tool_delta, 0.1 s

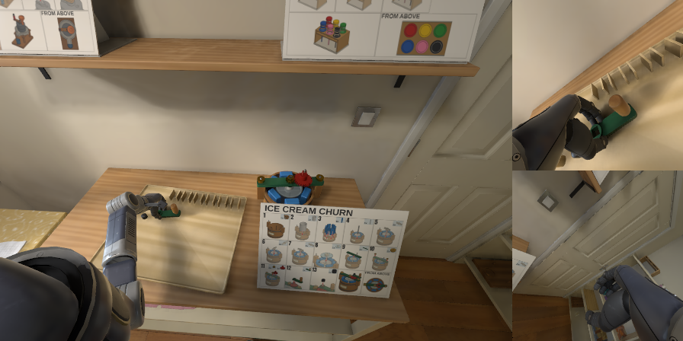R 472 319 116, 39 91 16, 52 -36 77, 41, tips 15 19 125, 21 75 126, 4 74 125, -12 74 122, -27 77 110. L -403 725 496, 0 100 0, 4 0 -100, 24, tips 15 -27 124, 24 -65 125, 5 -65 125, -9 -40 60, -21 -40 54. Base. Camera 1597, 0 69 72, 100 0 0

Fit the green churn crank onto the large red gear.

R500500500500500500501t500499500i500500500m500500500r500500500l500500500 L499500501500500500485t504468487i498517494m500516493r500499497l500499498 B500500500
